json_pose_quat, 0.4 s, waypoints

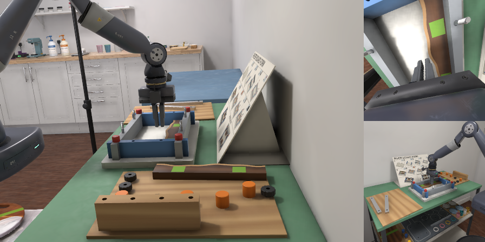R 531 229 71, 0 0 -100, 100 1 0, 7. Base. Camera 736 -790 379, -12 95 -28, 99 11 -7
{"arm": {"position": [0.531, 0.229, 0.071], "rotation": [0.000, -0.703, -0.711, 0.000], "gripper": 0.007}, "base": [0.000, 0.000, 0.000]}

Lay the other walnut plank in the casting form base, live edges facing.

{"arm": {"position": [0.551, 0.201, 0.117], "rotation": [0.000, -0.762, -0.647, 0.001], "gripper": 0.061}}
